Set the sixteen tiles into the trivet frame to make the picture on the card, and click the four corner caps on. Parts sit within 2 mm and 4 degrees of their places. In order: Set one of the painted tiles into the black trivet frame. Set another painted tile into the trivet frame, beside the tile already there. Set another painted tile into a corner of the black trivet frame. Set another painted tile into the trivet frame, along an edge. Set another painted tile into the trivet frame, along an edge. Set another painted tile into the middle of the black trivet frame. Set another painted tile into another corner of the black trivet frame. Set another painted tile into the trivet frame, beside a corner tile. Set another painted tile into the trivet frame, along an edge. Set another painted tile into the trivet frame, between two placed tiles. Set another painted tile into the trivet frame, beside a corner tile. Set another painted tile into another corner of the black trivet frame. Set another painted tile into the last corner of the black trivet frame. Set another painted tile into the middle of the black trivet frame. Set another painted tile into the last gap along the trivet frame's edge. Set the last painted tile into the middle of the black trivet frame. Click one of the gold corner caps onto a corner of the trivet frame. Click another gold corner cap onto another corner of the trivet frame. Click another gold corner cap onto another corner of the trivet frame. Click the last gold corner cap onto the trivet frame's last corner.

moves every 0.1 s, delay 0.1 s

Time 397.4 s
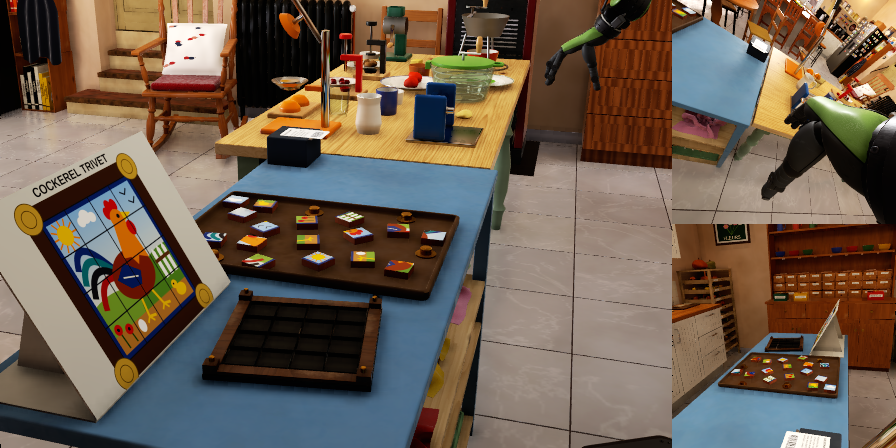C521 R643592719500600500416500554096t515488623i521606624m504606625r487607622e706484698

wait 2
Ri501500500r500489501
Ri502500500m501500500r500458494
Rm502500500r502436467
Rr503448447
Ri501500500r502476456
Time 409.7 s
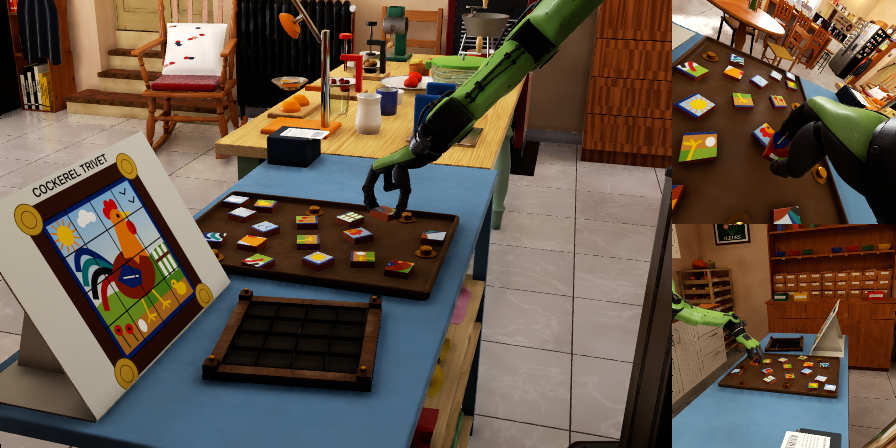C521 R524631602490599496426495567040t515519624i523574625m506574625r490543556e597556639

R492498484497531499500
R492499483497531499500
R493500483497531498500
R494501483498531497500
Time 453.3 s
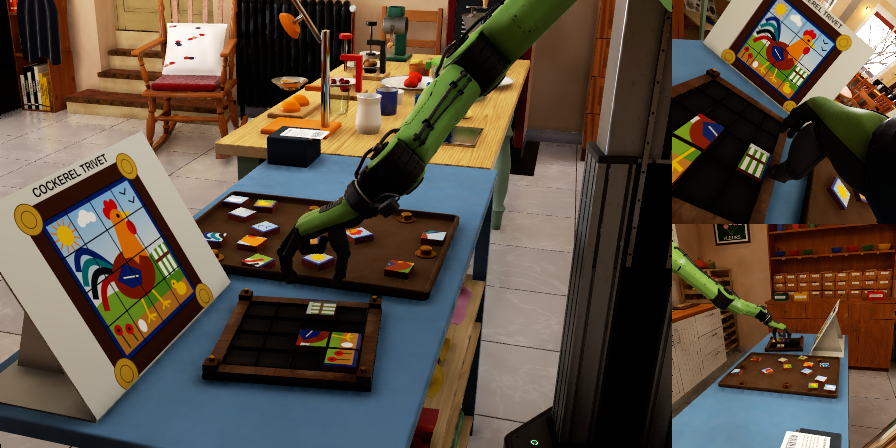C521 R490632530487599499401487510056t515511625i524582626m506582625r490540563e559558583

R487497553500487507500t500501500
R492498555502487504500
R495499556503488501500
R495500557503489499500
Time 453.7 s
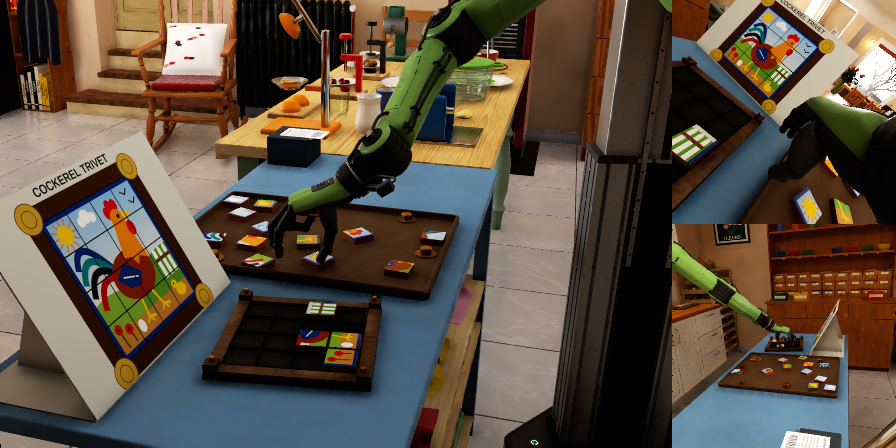C521 R485631553479598497403479492055t515512625i523582626m506582625r490540566e553549606

R496502559504491496500
R497503560504494494500
R499503561504497493500
R501503561503499492500
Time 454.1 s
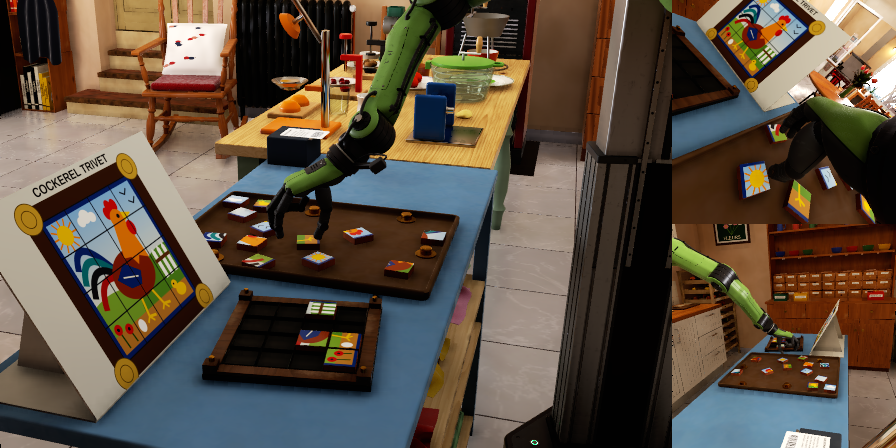C521 R483632578485599500403485479055t515512625i523582626m506582625r490540566e547534619

R505504561502501491500
R507503559502503490500
R508502550501504491500
R507500539501504493500
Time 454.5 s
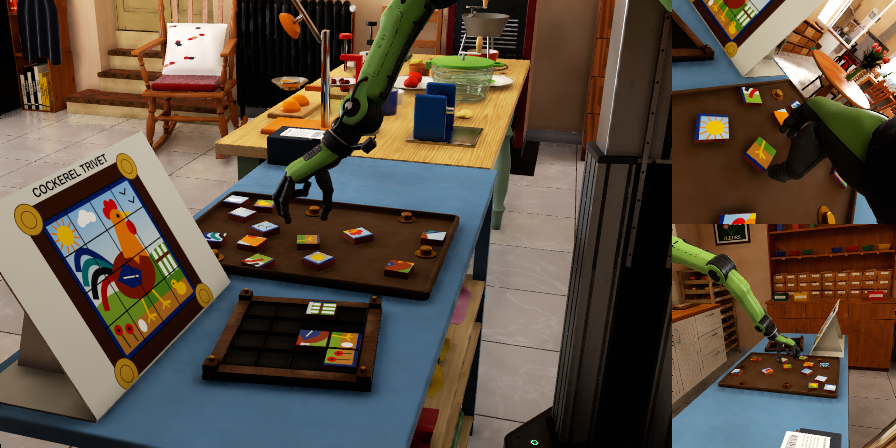C521 R486633603498600503402499481055t515512625i523582626m506582625r490540566e546525625

R505500522
R502499507
R501499500
R500499500500500500500
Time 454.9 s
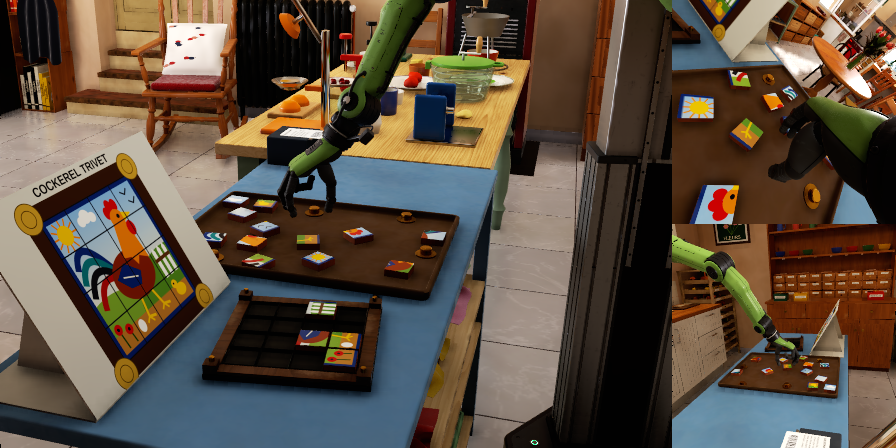C521 R487634610503600503401504484055t515512625i523582626m506582625r490540566e546523627

hold
hold
R501500500 B501500500
B509500501
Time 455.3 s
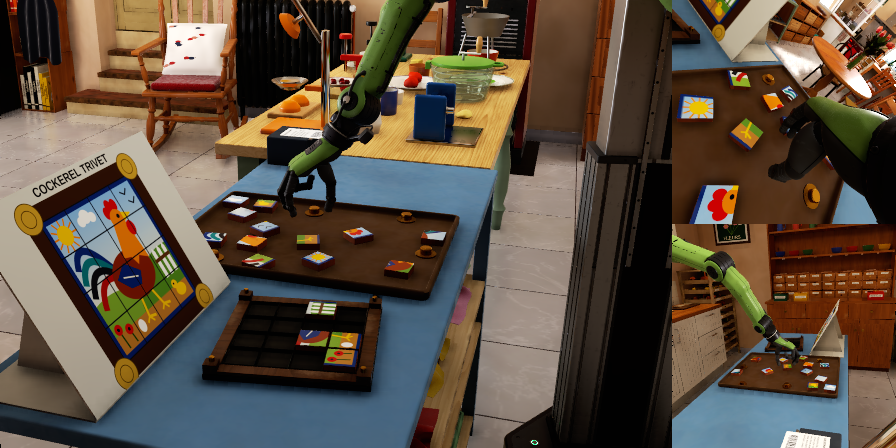C521 R487633610503600503401504484055t515512625i523582626m506582625r490540566e546523627

B522500503
B532500504
B530500503
B518500502
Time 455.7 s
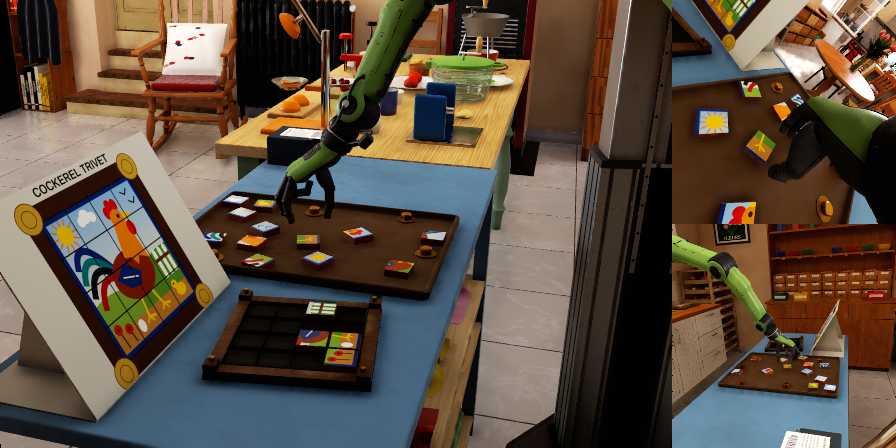C521 R487634599503600503402504483055t515512625i523582626m506582625r490540566e546523619

hold
hold
hold
hold
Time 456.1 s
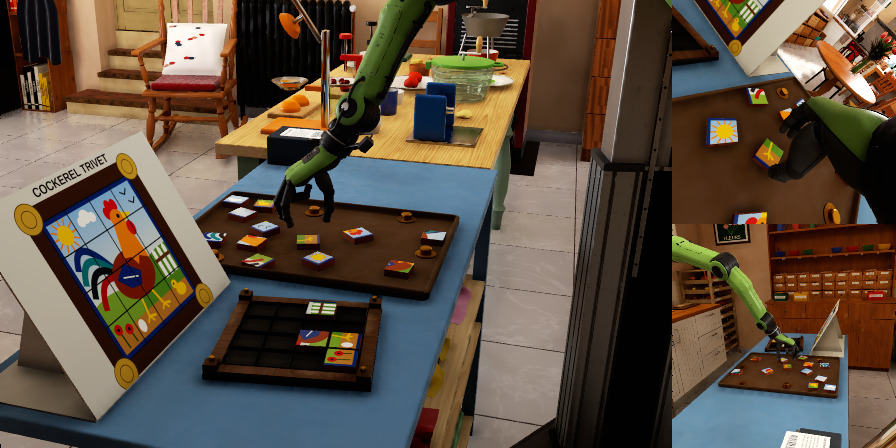C521 R487634597503600503402504483055t515512625i523582626m506582625r490540566e545523614

hold
hold
hold
hold
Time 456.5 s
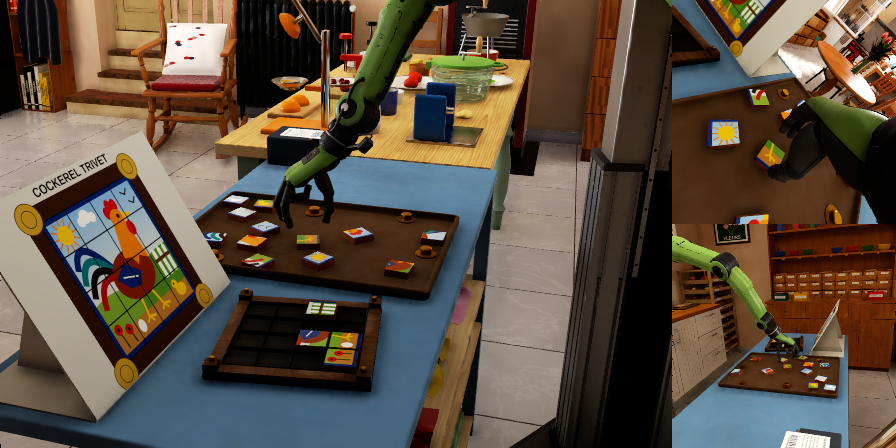C521 R486634596503600503402504483055t515512625i523582626m506582625r490540566e545523614

R500508501499500501500
R500516499498501502500
R500520499498500502500
R500519500499498502500
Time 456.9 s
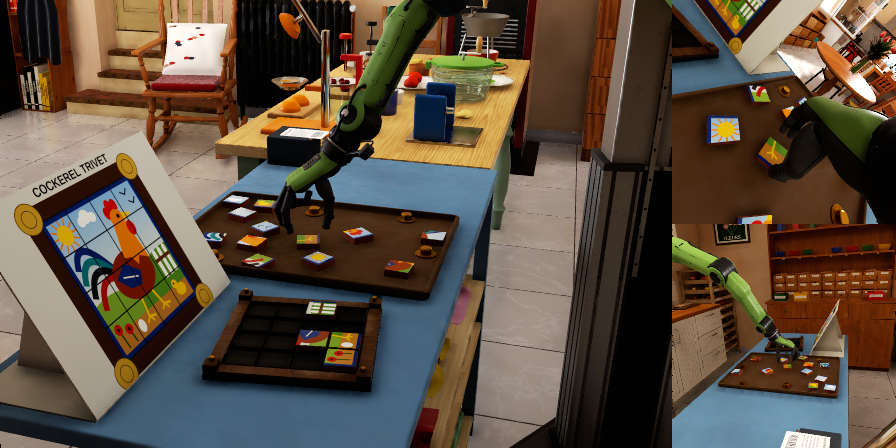C521 R486638596502600501401502483055t515512625i523582626m506582625r490540566e548528615

R501516501499498501500
R501511500
R500505499
R500502499
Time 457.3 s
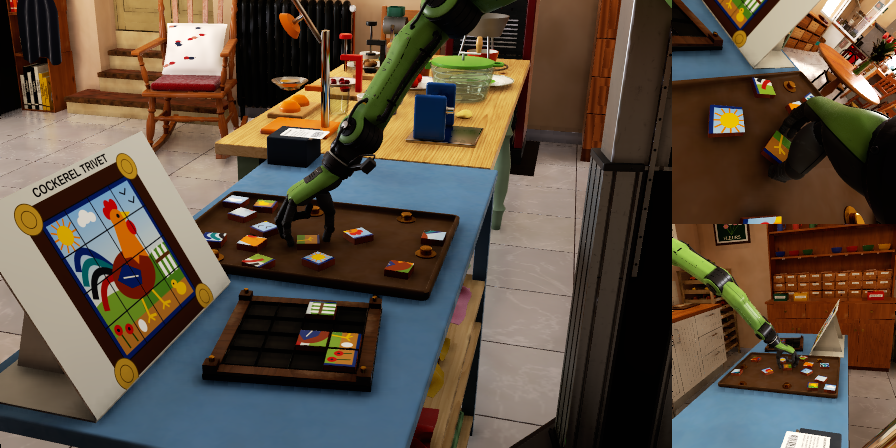C521 R487643596500600500402500481055t515512625i523582626m506582625r490540566e552537615

hold
hold
Rt500504500i500497500m500496500
Rt500505500i500496500m500495500
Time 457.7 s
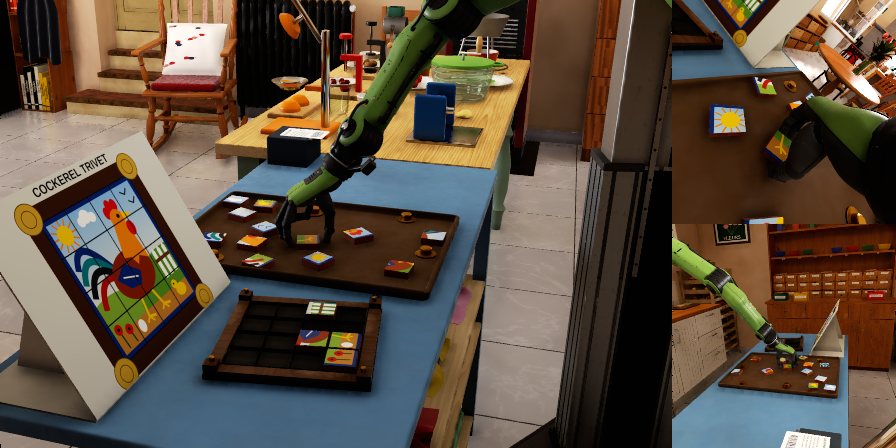C521 R487644596500600500402500481055t515512625i523582626m506582625r490540566e553538614

Rm500495500
Rt500504500i500495500m500495500
Rt500504500i500494500m500495500
Rt500504500i500494500m500495500
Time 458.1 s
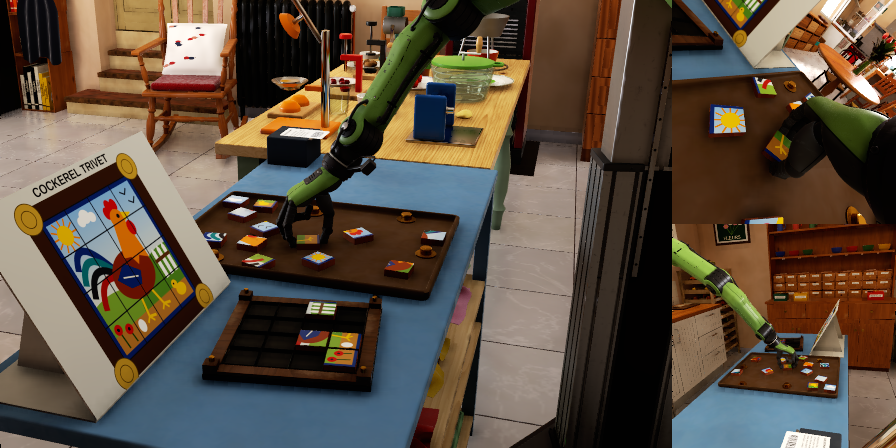C521 R487644596500600500402500481044t515517625i523577626m506575625r490540566e553538614

Rt500500499i500499499m500495500
Rt500503499i500497499m500499500
Rt501508499i500495499m500498499r500500499
Rt501514498i500494499m500497498r500500497
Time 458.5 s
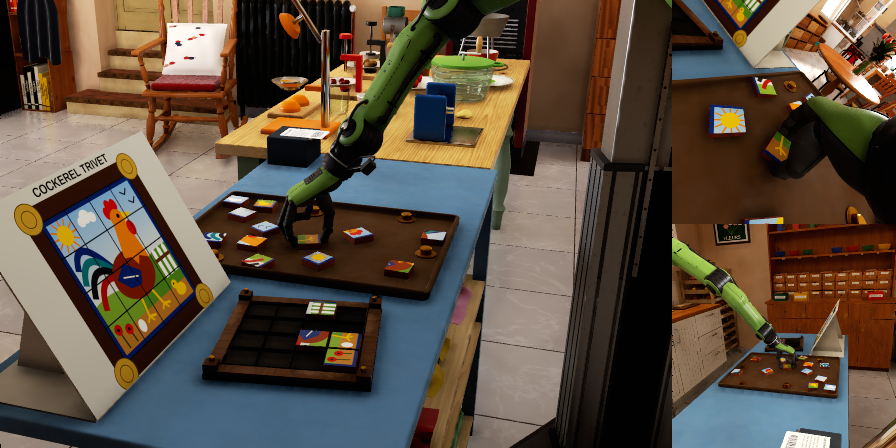C521 R487644596500600500402500481042t515516624i523575625m506572626r490540566e553538614

Ri500494499m500496498
Rt501513498i499493499m500495499r500500497
Rr500500497
hold
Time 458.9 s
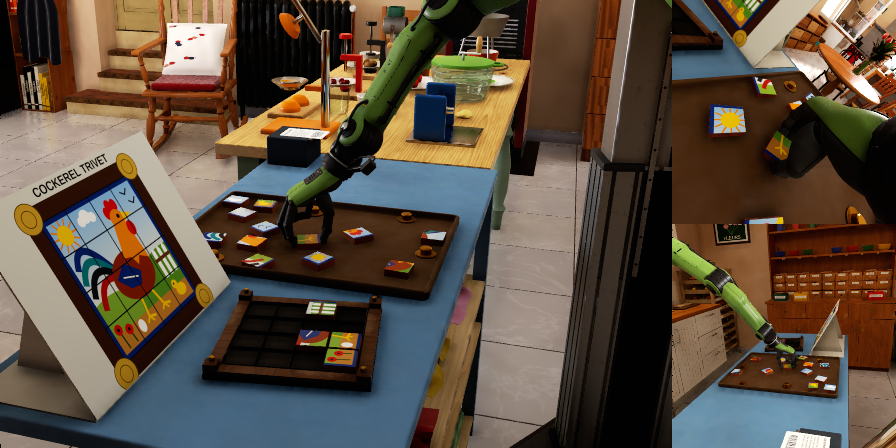C521 R487644596500600500402500481040t515518624i524574625m506573625r490540562e553538614

R500496500r500500497
R499478500502501499500
R498462497503501497500r500501497
R500471483503499499500
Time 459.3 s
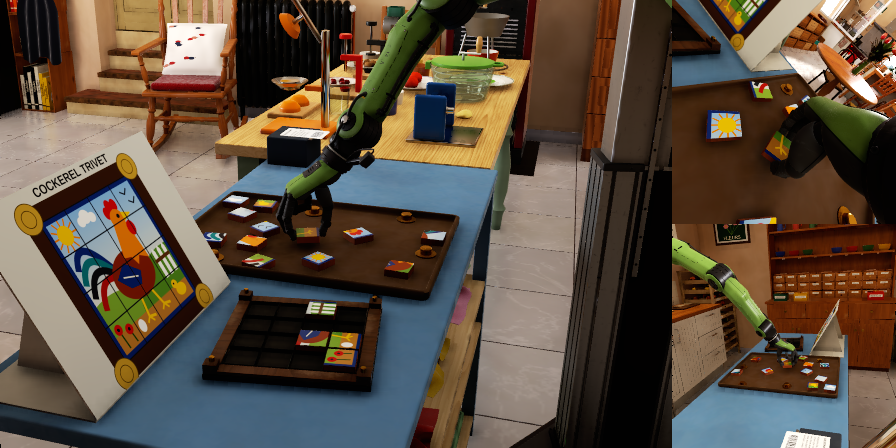C521 R486641596501600501402501482040t515518624i524574625m506572625r490540559e550533615

R502489468502496503500
R502496453500494506500r500501498
R503496443500494508500
R506496438499495508500
